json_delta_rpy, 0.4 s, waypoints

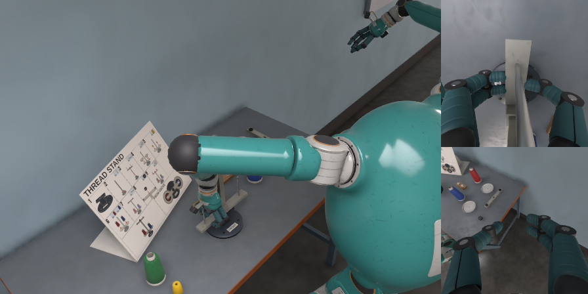R 609 -427 383, 45 55 -71, 78 -63 1, 39, tips 0 -29 145, 12 28 147, -12 28 147. L 336 408 63, 0 -3 -100, 96 29 -1, 24, tips 0 22 129, 12 -19 130, -12 -19 130. Base. Camera -509 783 1088, 71 -36 -61, -48 -87 -5

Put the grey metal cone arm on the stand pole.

{"right": {"position": {"x": -0.2, "y": 0.6, "z": 0.8}, "rotation": {"roll": 0.0, "pitch": -0.4, "yaw": 0.1}, "grip": 0.32, "thumb": {"thumb_x": 0.0, "thumb_y": -0.7, "thumb_z": -0.2}, "index": {"index_x": 0.0, "index_y": 0.5, "index_z": -0.1}, "middle": {"middle_x": 0.0, "middle_y": 0.1, "middle_z": -0.1}}, "left": {"position": {"x": -1.8, "y": 4.3, "z": -5.5}, "rotation": {"roll": 0.5, "pitch": 0.3, "yaw": 0.3}, "grip": 0.08, "thumb": {"thumb_x": 0.0, "thumb_y": -13.1, "thumb_z": -6.8}, "index": {"index_x": 0.0, "index_y": 11.3, "index_z": -5.1}, "middle": {"middle_x": 0.0, "middle_y": 11.4, "middle_z": -5.4}}, "base": {"forward": 0.0, "left": -0.1, "turn_left": 0.0}}
